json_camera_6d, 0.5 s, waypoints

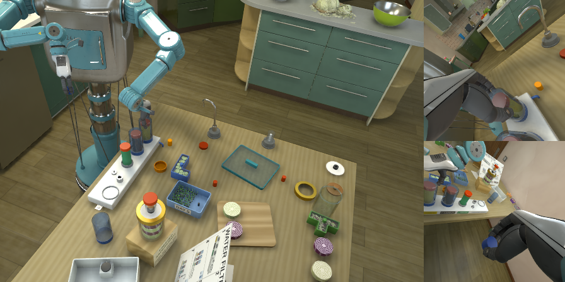R -589 -218 1401, -9 72 69, 27 69 -68, 22, tips 15 25 124, 21 63 125, 4 63 125. L -296 -90 1495, -10 72 69, -17 67 -72, 52, tips 28 -13 124, 18 -82 125, 2 -79 125. Base. Camera 1146, 9 -72 -69
{"right": {"position": [-0.589, -0.218, 1.401], "rotation": [0.960, -0.121, 0.253, 0.265, 0.687, -0.676], "gripper": 0.022, "thumb": [0.015, 0.025, 0.124], "index": [0.021, 0.063, 0.125], "middle": [0.004, 0.063, 0.125]}, "left": {"position": [-0.296, -0.090, 1.495], "rotation": [0.982, 0.184, -0.053, -0.165, 0.675, -0.719], "gripper": 0.052, "thumb": [0.028, -0.013, 0.124], "index": [0.018, -0.082, 0.125], "middle": [0.002, -0.079, 0.125]}, "base": [0.000, 0.000, 0.000]}

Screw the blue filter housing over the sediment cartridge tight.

{"right": {"position": [-0.588, -0.219, 1.400], "rotation": [0.960, -0.117, 0.256, 0.264, 0.689, -0.675], "gripper": 0.008, "thumb": [0.017, 0.040, 0.120], "index": [0.021, 0.053, 0.122], "middle": [0.004, 0.059, 0.124]}, "left": {"position": [-0.293, -0.090, 1.496], "rotation": [0.985, -0.036, 0.168, 0.145, 0.697, -0.702], "gripper": 0.067, "thumb": [0.019, -0.006, 0.124], "index": [0.020, -0.088, 0.125], "middle": [0.003, -0.087, 0.125]}, "base": [0.000, 0.000, 0.000]}
